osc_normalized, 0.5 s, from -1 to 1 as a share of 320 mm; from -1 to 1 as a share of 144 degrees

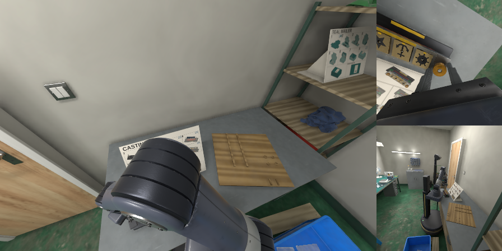R 107 426 102, 0 0 -100, -94 33 0, 40. Base. Head 9 45. Camera 20 168 765, 70 11 -71, 16 -99 0

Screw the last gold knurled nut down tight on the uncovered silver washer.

[-0.001, 0.000, 0.001, 0.003, 0.002, -0.389, 1.00, 0.000, 0.000, 0.000, 0.000, 0.000]
